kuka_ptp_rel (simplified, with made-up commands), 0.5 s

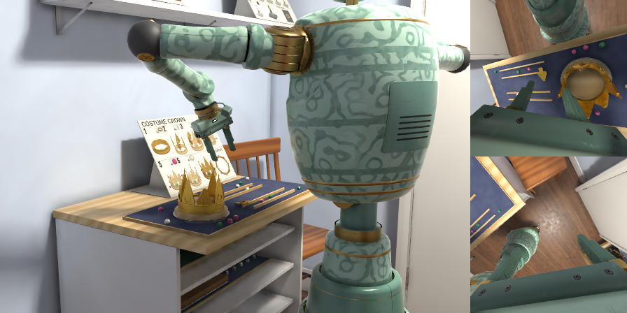R joints 49 86 -25 115 149 -140 83, 352 -447 370, 0 0 -100, 0 -100 0, 110. L joints 110 66 -128 128 109 -56 66, 346 217 201, -2 -39 -92, 5 92 -39, 56. Torso joints 370. Base. Camera -906 1016 438, 82 -55 -17, -56 -83 0

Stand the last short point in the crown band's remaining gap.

R: PTP_REL {A1 0.23, A2 0.06, A3 -0.04, A4 0.44, A5 0.30, A6 -0.17, A7 0.55}
L: PTP_REL {A1 0.08, A2 0.48, A3 -0.04, A4 0.08, A5 0.12, A6 -0.13, A7 -0.38}
SET_base({forward 42.2, left -73.2, turn_left -6.05})
